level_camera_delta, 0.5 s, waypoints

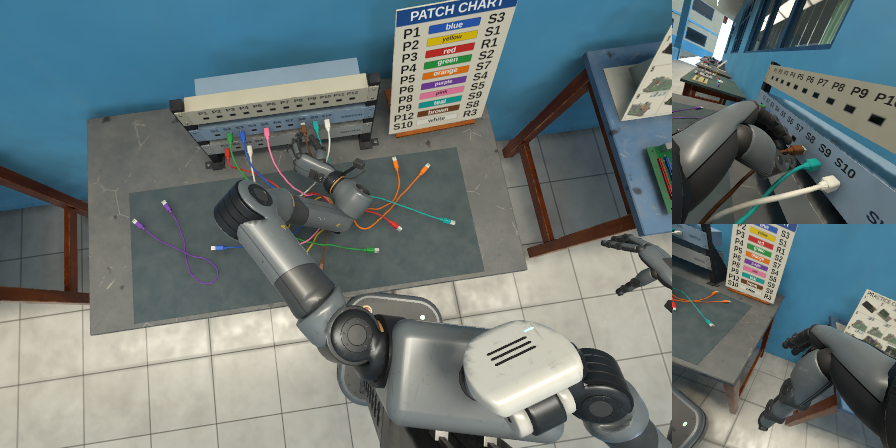R 673 972 106, -30 95 -4, -7 2 100, 96, tips 17 -13 122, 29 106 123, 6 107 125, -18 107 121. L -85 1001 452, -17 36 92, 96 27 7, 16, tips 17 -31 124, 25 -63 125, 6 -63 125, -13 -40 66. Base. Camera 1196, 0 98 21, 100 0 0

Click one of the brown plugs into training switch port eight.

R500500500t500500500i500500500m500500500r500500500 L501500497500501500484t500490500i499511500m500510500r500500500 B500500500
